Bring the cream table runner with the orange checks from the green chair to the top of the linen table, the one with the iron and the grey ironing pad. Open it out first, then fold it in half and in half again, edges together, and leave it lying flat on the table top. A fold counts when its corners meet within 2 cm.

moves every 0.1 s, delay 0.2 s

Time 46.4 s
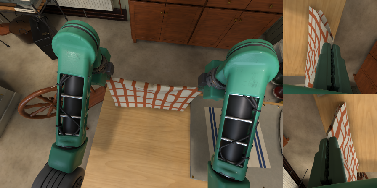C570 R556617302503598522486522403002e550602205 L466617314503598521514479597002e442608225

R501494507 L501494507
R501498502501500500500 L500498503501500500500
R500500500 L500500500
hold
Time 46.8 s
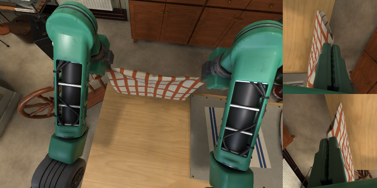C570 R556613306503597524486524404002e550600209 L466613318503597524514476596002e442606229

hold
hold
hold
hold
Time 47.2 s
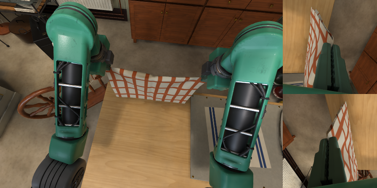C570 R556613306503597524486524404002e550600209 L466613318503597524514475596002e442606229

hold
hold
hold
hold
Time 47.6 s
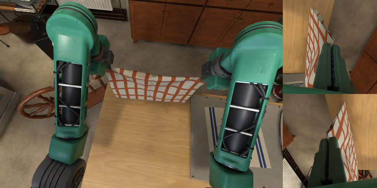C570 R556613306503597524486524404002e550600209 L466613318503597524514475596002e442606229

hold
hold
hold
hold
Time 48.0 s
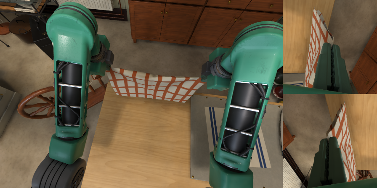C570 R556613306503597524486524404002e550600209 L466613318503597524514475596002e442606229

hold
hold
R499502495501500500500 L499502495
R498505489 L498505489501500499500
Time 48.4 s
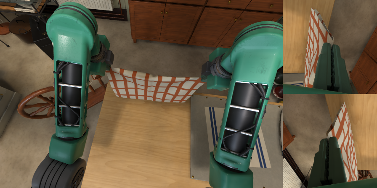C570 R556613306503597524486524404002e550600209 L466613318503597524514475596002e442606229

R497509479502500499500 L497509479502500499500e494510476
R496513472503500499500 L496513472503500500500e491510464
R494519464504500499500e499511479 L495518464504500500500e488513453
R493524459504499500500 L494523459504500499500
